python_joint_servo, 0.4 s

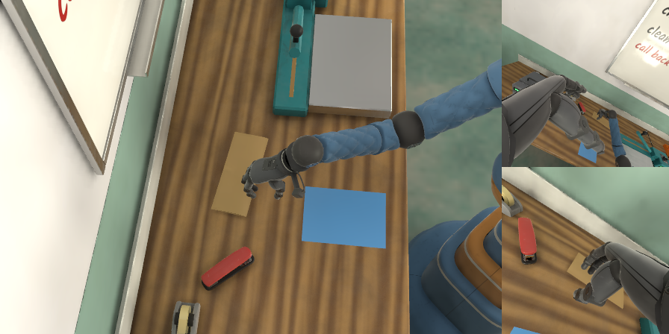R joints 38 23 8 77 -1 -87 36, 585 -508 118, 1 11 -99, 61 -78 -8, 44, tips 17 17 124, 26 77 125, 6 77 125, -15 76 121. L joints 93 21 -30 95 86 -87 83, 456 17 637, -25 -83 -49, -97 24 9, 96, tips 17 13 122, 29 -106 123, 6 -107 125, -18 -107 121. Torso joints 448. Camera 1002 -20 1515, -28 -36 -89, -78 63 -2
right.servo_j([0.660, 0.407, 0.140, 1.336, -0.020, -1.513, 0.636])
right.gripper.move(0.044)
right.move_thumb(0.017, 0.017, 0.124)
right.move_index(0.026, 0.077, 0.125)
right.move_middle(0.006, 0.077, 0.125)
right.move_ring(-0.015, 0.076, 0.121)
left.servo_j([1.621, 0.361, -0.522, 1.654, 1.495, -1.520, 1.442])
left.gripper.move(0.096)
left.move_thumb(0.017, 0.013, 0.122)
left.move_index(0.029, -0.106, 0.123)
left.move_middle(0.006, -0.107, 0.125)
left.move_ring(-0.018, -0.107, 0.121)
torso.move(0.448)

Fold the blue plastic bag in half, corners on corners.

right.servo_j([0.399, 0.346, 0.117, 1.713, -0.072, -1.608, 0.671])
right.gripper.move(0.095)
right.move_thumb(0.017, -0.011, 0.122)
right.move_index(0.028, 0.102, 0.125)
right.move_middle(0.006, 0.105, 0.125)
right.move_ring(-0.018, 0.106, 0.121)
left.servo_j([1.621, 0.361, -0.523, 1.652, 1.494, -1.520, 1.441])
